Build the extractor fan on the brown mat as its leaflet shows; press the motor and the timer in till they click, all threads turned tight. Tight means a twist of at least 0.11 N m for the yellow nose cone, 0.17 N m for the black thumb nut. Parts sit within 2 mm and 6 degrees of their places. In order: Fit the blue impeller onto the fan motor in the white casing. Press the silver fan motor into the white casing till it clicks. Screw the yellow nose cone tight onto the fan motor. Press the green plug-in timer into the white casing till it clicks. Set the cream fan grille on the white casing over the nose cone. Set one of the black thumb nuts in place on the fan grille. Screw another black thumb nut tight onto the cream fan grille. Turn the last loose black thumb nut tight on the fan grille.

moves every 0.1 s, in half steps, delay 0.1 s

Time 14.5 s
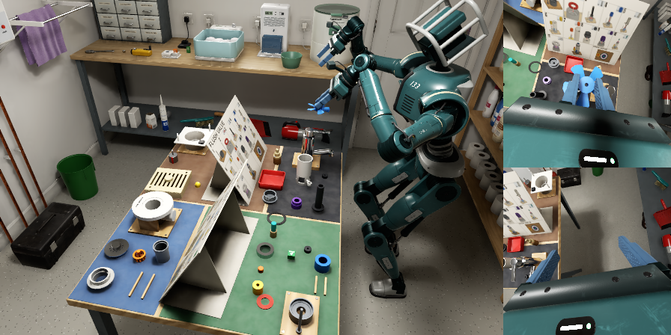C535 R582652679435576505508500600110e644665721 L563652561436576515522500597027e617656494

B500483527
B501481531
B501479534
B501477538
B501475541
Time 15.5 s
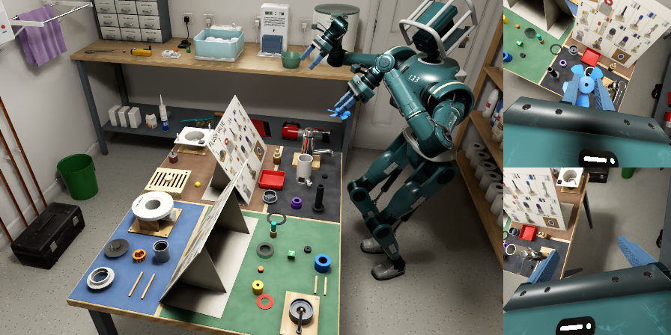C535 R563652667436576485477500597110e610665727 L582652549435576494491500600027e653656503

B502466557
B502464559
B502463561
B502462562
B502462563
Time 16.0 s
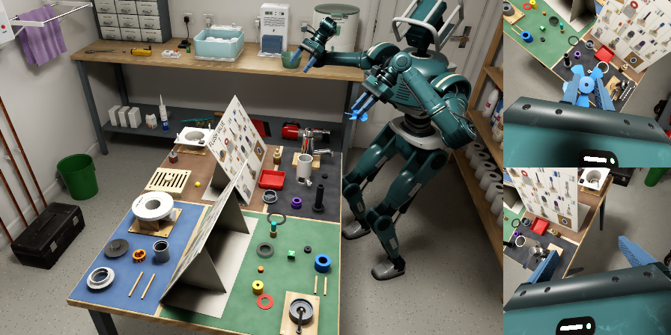C535 R552652655441576471456500590110e584665724 L598652545438576480469500595027e678656516

B502462563
B503461564
B503460564
B502461564
B502461564
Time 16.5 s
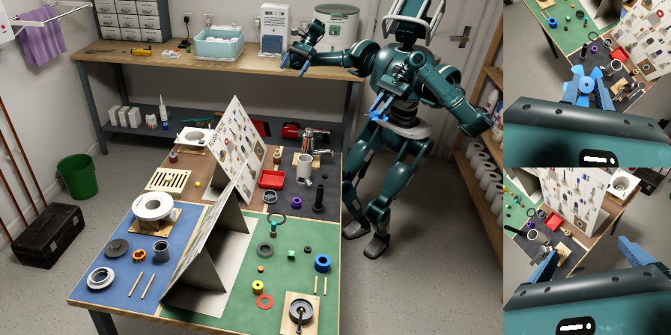C535 R544652640450576457435500576110e558665714 L615652544445576465447500585027e700656536

B502461564
B502462563
B502463562
B502463560
B502464559
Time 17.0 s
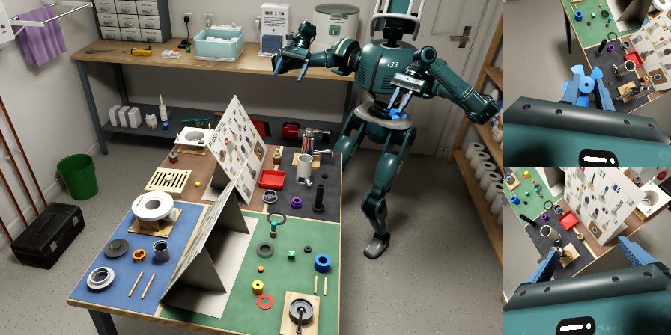C535 R540652624462576447419500558110e536665699 L632652548455576453428500569027e716656560

B502465557
B502466555
B502468553
B501470550
B501471547
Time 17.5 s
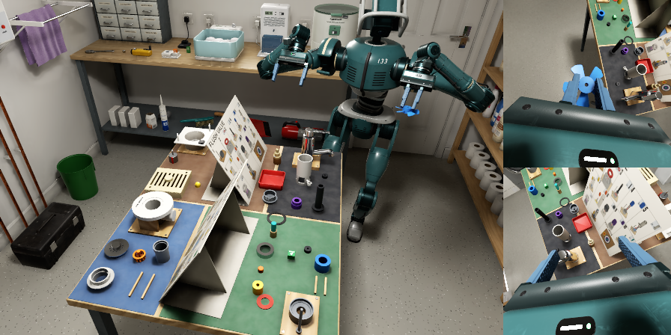C535 R539652609474576440408500540110e520665682 L645652554466576444415500553027e725656583

B501473545
B501475542
B501477538
B501478535
B500480531
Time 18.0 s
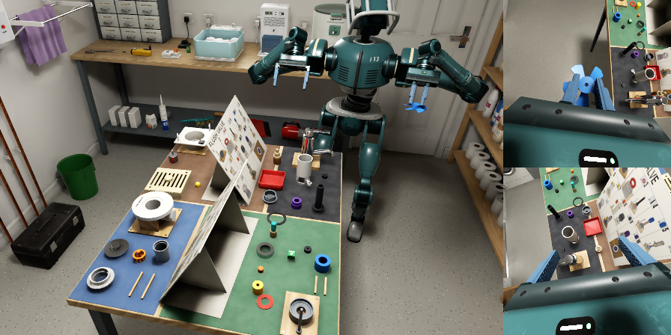C535 R541652598484576436403500525110e510665667 L654652560475576440408500538027e728656602

B500483527
B500486524
B501488520
B500490516
B500493512
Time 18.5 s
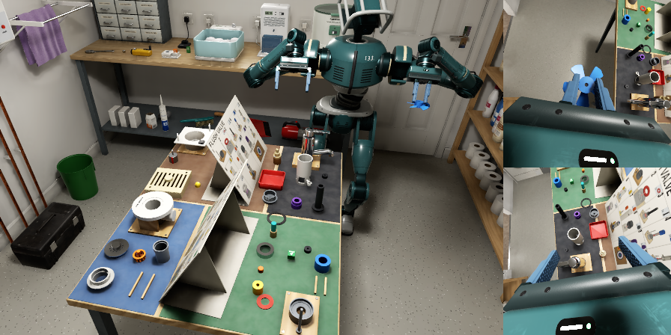C535 R542652592489576435401500516110e506665658 L658652564480576438405500530027e729656612

B500495508
hold
hold
B500498500
B500496500
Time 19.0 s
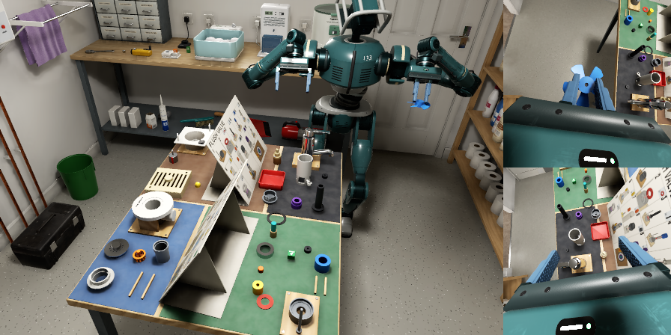C535 R543652591490575435401500515110e505665657 L659652565481576438404500529027e729656614

B500494500
B500493500
B500491500
B500489500
B500487500
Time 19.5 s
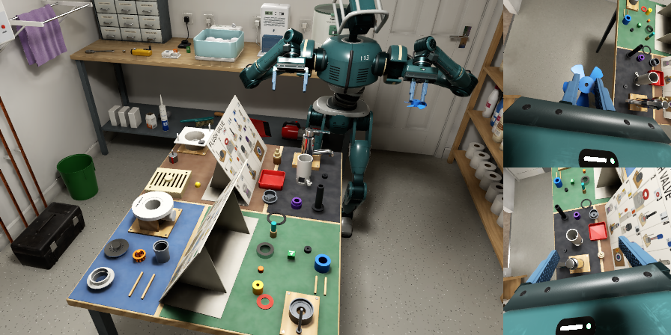C535 R538652592490575435401500515110e500665658 L655652566481576438404500529027e724656615

B500485500
B500484500
B500482500
B500481500
B500479499
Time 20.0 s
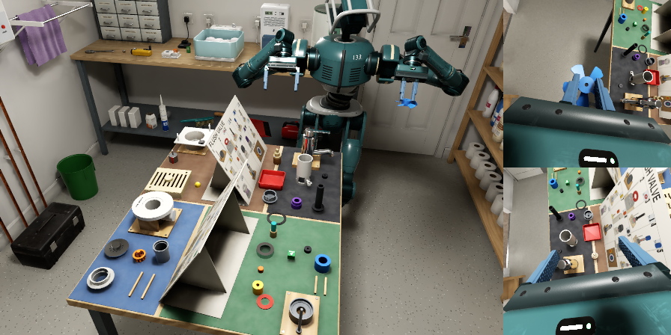C535 R529652594490575435401500515110e491665660 L646652568481576438404500529027e715656617

B500477499
B500476500
B500475500
B500474500
B500472499
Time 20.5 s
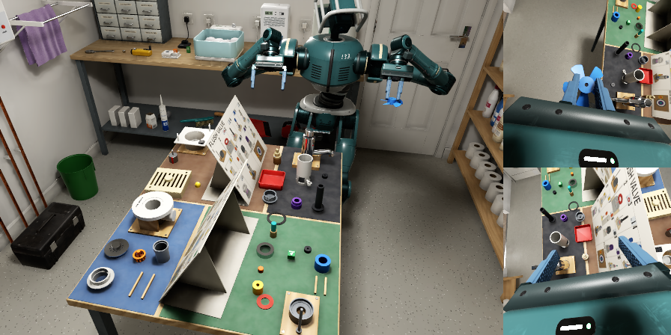C535 R516652597490575435401500515110e478665663 L632652571481576438404500529027e702656620

B500470499
B500469500
B500469500
B500468499
B500466499
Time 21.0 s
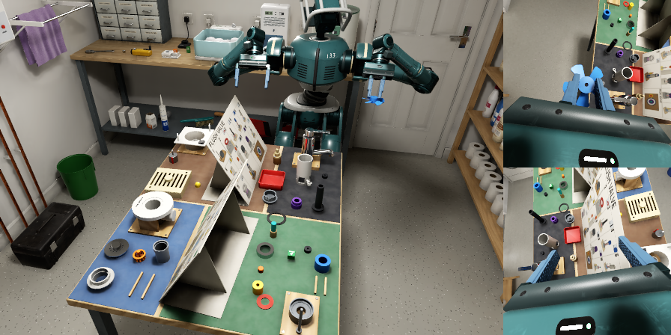C535 R499652601490575435401500515110e461665667 L615652575481576438404500529027e685656623

B500465500
B500465500
B500464499
B500463499
B500462500
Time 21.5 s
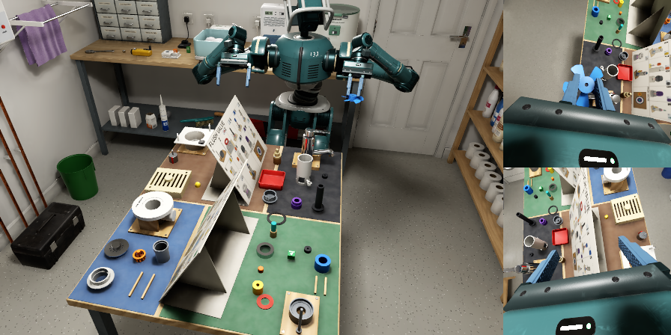C535 R479652606490576435401500516110e441665672 L595652579481576438404500530027e665656627

B500462500
B500461499
B500461499
B500460499
B500460500
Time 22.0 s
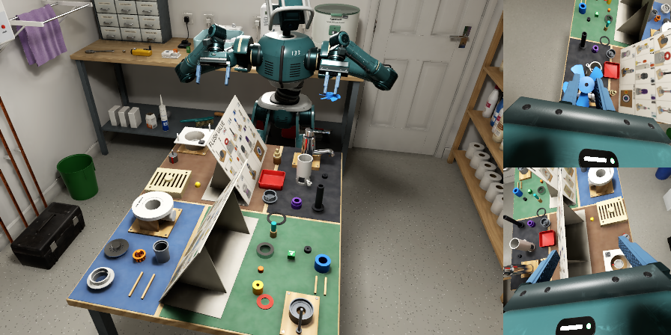C535 R457652611490576435401500516110e420665677 L573652584481576438405500530027e644656632

B500460500
B500460499
B500460499
B500460500
B500460500
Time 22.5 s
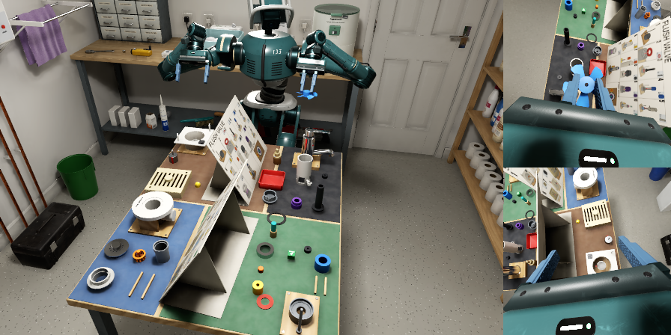C535 R435652616490576435401500516110e398665682 L552652589480576438405500530027e622656637

B500461499
B500461499
B500461499
B500461500
B500462500
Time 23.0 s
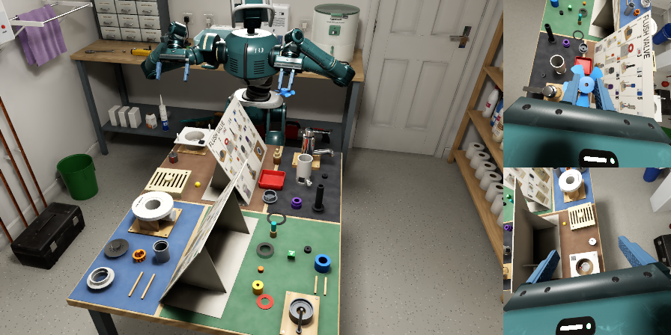C535 R414652621490575435401500516110e377665687 L530652594480576438405500530027e600656642

B500463499
B500464499
B500464499
B500465500
B500466500
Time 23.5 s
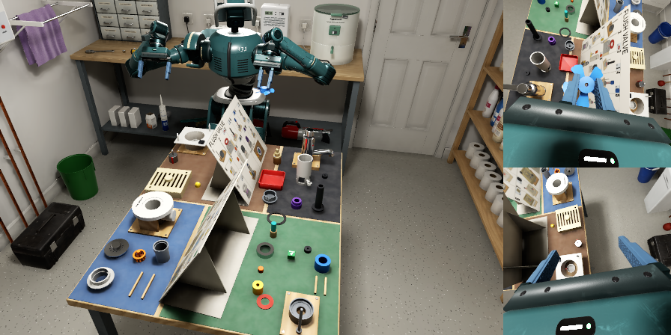C535 R394652626489575435401500516110e357665692 L510652598480576438405500530027e580656646

B500467500
B500468499
B500470499
B500471499
B500472500
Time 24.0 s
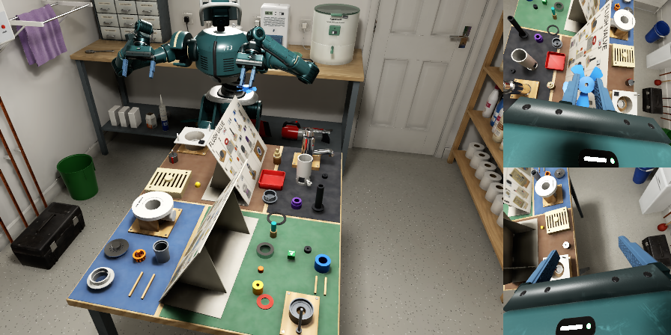C535 R377652631489575435401500517110e340665697 L493652602480576438405500531027e563656650

B500473500
B500474500
B500475499
B500477499
B500479500
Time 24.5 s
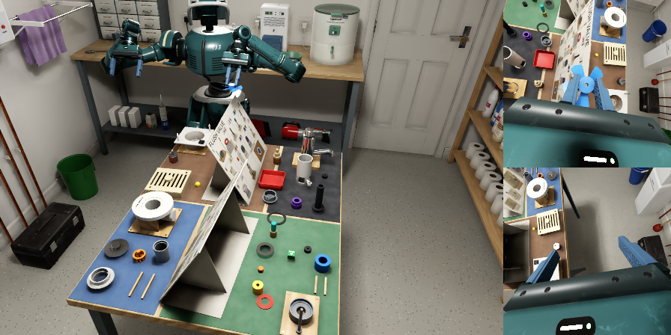C535 R362652634489575435401500517110e326665700 L478652606480576438405500531027e549656653

B500481500
B500482500
B500484500
B500486500
B500487500
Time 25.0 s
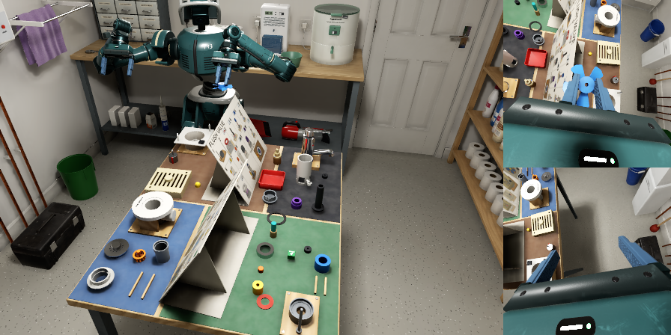C535 R353652636489575435401500517110e317665702 L469652608480576438405500531027e540656655

B500489500
B500490500
B500492499
B500494500
B500496500
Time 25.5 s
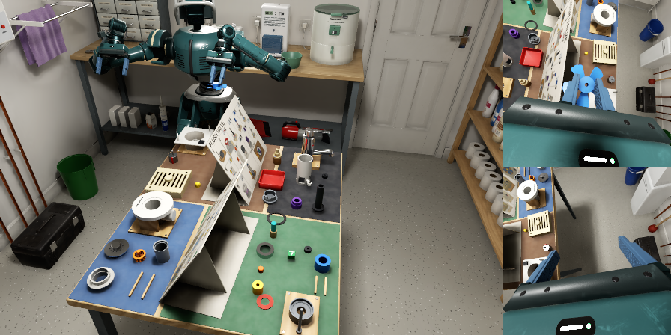C535 R348652637489575435401500517110e312665704 L464652609480576438405500531027e535656656

hold
hold
B500498503
B500495507
B500493512
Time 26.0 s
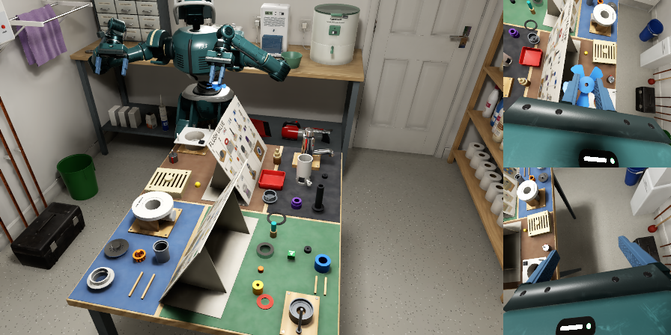C535 R348652637490575435401500516110e311665703 L464652610480576438405500530027e535656658

B500491516
B500488519
B500486523
B500484527
B501481531
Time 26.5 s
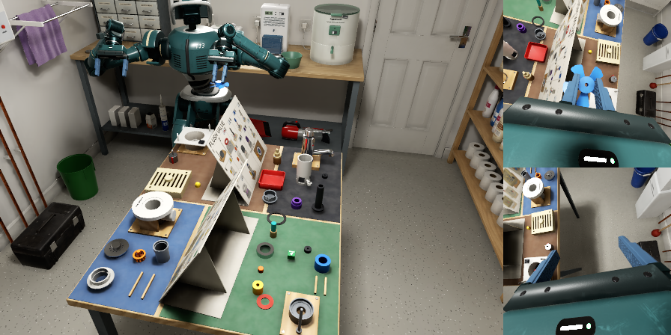C535 R350652632495576435400500508110e308665694 L468652614486576436402500522027e535656668

B501479535
B501477538
B501475541
B501473545
B501472548
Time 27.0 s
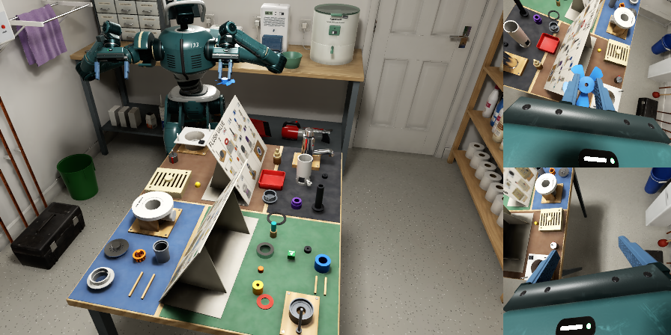C535 R355652622505576435400500493110e304665678 L475652622495576435400500507027e532656686

B501470550
B501468553
B502467555
B502466557
B502465559
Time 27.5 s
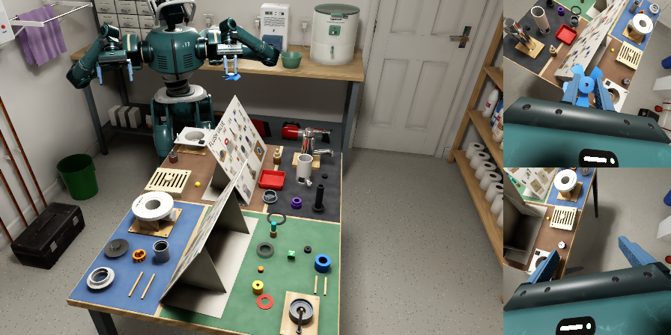C535 R365652611518576437404500472110e303665654 L481652636509576435401500486027e524656709

B502464561
B502463562
B502462564
B502461564
B503461565
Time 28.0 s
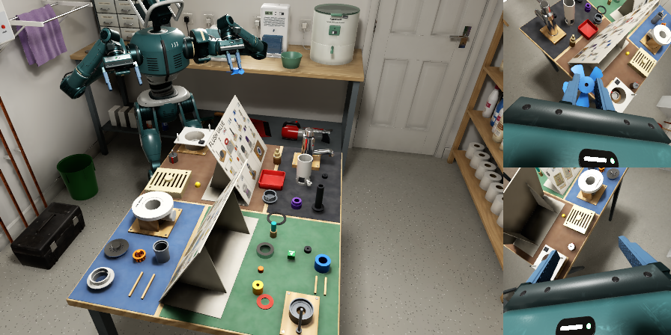C535 R378652600533576443414500450110e308665628 L486652653524576439407500463027e509656734

B503461566
B502461566
B502461565
B502461565
B502462564
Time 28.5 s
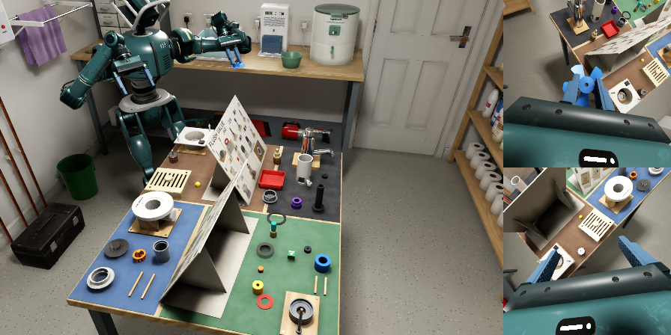C535 R395652593546576454429500430110e320665602 L485652671539576447420500440027e488656756

B502462563
B502463562
B502463561
B502464560
B502466558
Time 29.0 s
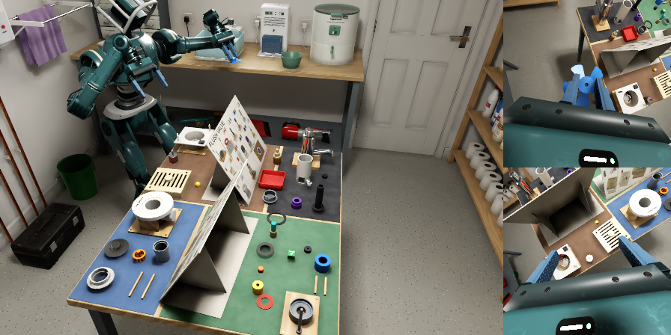C535 R412652590556576466448500415110e337665581 L481652687550576458436500423027e463656770

B502467555
B502469552
B501470549
B501472547
B501474544
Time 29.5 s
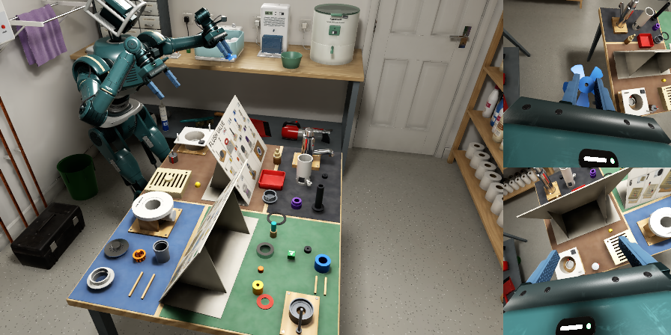C535 R426652591562576478466500406110e354665567 L474652700558576469453500412027e440656778

B501476541
B501477538
B501479534
B501482530
B500484527
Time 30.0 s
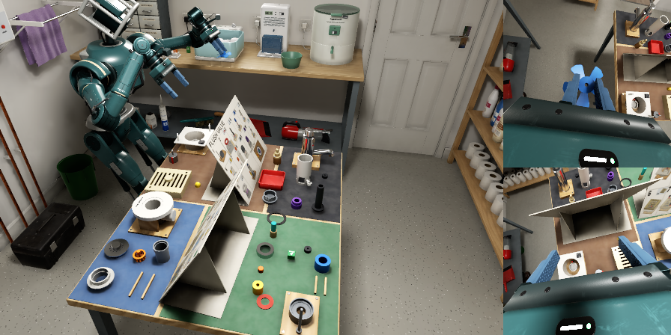C535 R436652593564576487479500402110e368665559 L468652708561576478466500406027e424656780

B500487523
B500489519
B500491515
B500493510
B500496506
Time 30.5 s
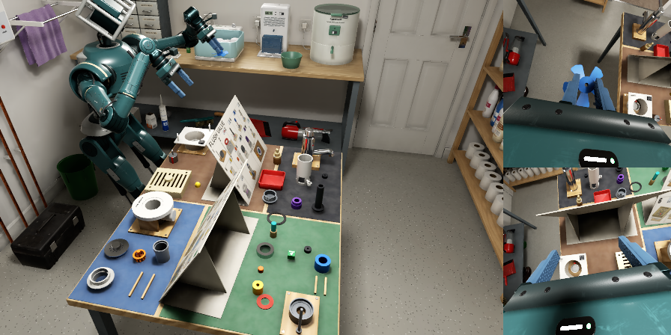C535 R440652594565576491486500401110e375665556 L465652711563576482472500404027e416656780

hold
B500496501
B500488500
B500479500
B500473500
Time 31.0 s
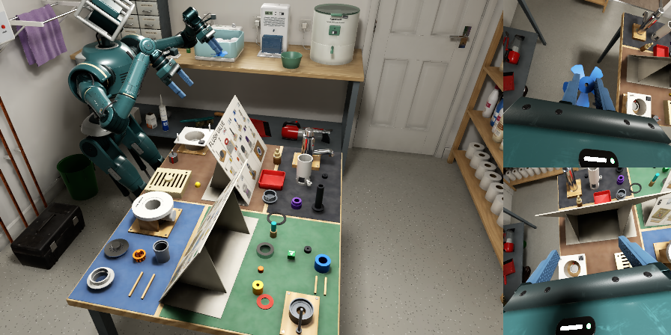C535 R440652590565576491487500401110e375665551 L464652707563576482473500404027e414656776

B500471500
B500472500
B500475501
B500481501
B500488500
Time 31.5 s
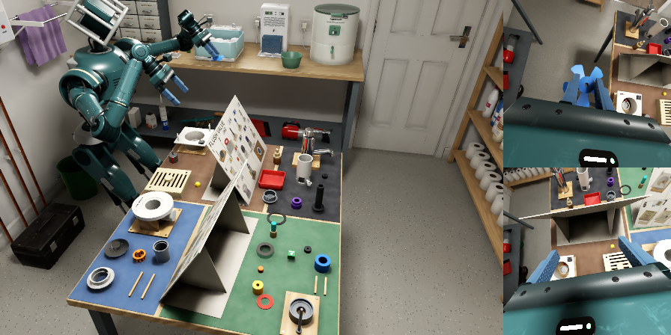C535 R437652576565575492487500401110e372665537 L461652693563576482473500404027e411656762

hold
hold
hold
hold
hold
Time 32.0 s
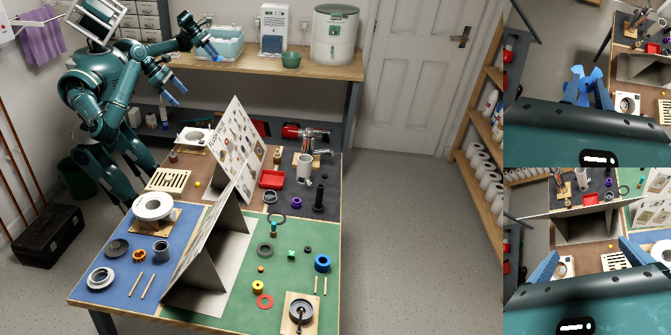C535 R437652575565576491487500401110e372665536 L461652692563576482473500404027e411656761

hold
hold
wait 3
R496512505495494503500e490496493
R491530510488488505490e478492484
R484552516480476510500e464484476
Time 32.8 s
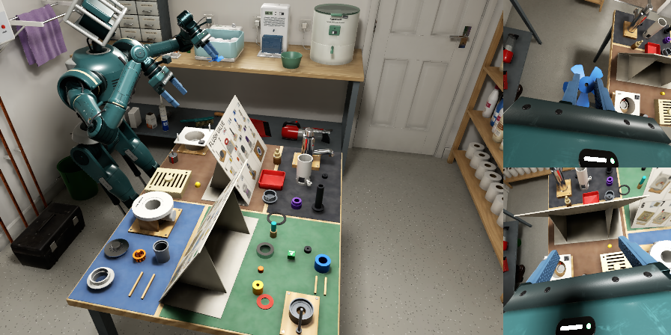C535 R436655576564576491491496400110e369664535 L461652692563576482473500404027e411656761

R478574524472466514481e458482474
R471594531467456517500e464500480
R466608535465448518489
R465610537469446519500
R468606536472446521492
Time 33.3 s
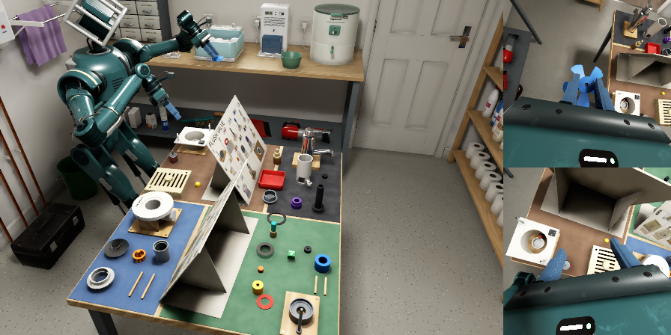C535 R428682585555583492535468412081e361666530 L461652692563576482473500404027e411656761

R468598534477448526500
R469588532483454534494
R468580528488458544500
R469570524492460550496
R472566523497464547500
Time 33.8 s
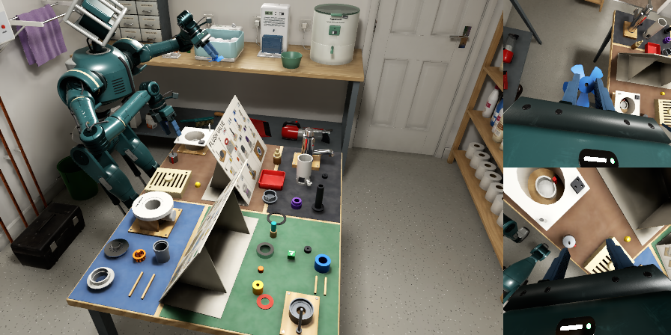C535 R419706593525597497579478443064e366672534 L461652692563576482473500404027e411656761

R475564519502470540500
R481556513501478530500
R489544507500486519500
R494532505501494511500
R497520501501498503497
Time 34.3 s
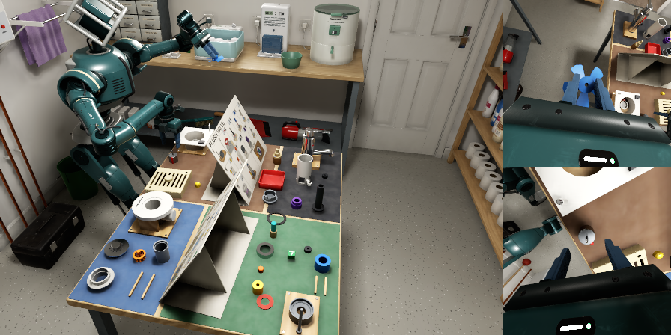C535 R414720596500600500591500459064e369678538 L461652692563576482473500404027e411656761

R500510500
hold
hold
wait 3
R500508500500502500500
R501518498500504500500
